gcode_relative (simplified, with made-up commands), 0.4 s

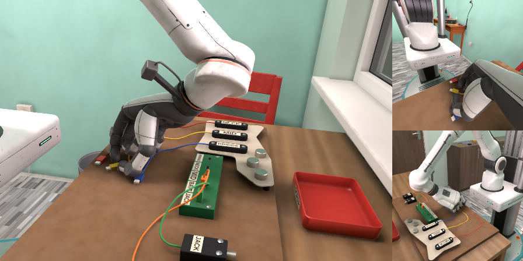R 403 11 778, -36 -30 -89, -65 76 1, 10, tips 25 44 154, 25 90 157, 9 61 105, -14 57 93, -31 56 84. Base. Camera 621 -515 1106, -12 91 -40, 99 15 6

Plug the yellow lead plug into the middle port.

G91 G1 X-1.0 Y-0.4 Z2.5 A0.0 B0.0 C0.0 S10.5
